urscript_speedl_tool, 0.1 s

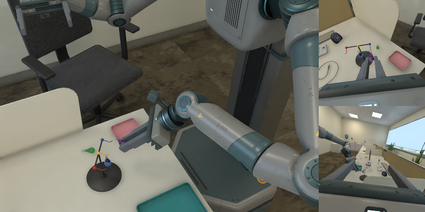R -354 493 865, 35 7 -93, -94 -1 -35, 128. L -112 736 590, -74 67 6, 8 0 100, 19. Camera 1582, -1 70 71, 100 1 0

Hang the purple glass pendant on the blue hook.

speedl(in_tool([0.000, 0.000, 0.000, 0.00, 0.00, 0.00]), a=5) # right
rq_move(0) # right
speedl(in_tool([-0.004, -0.003, 0.049, -0.03, 0.37, -0.07]), a=5) # left
rq_move(229) # left
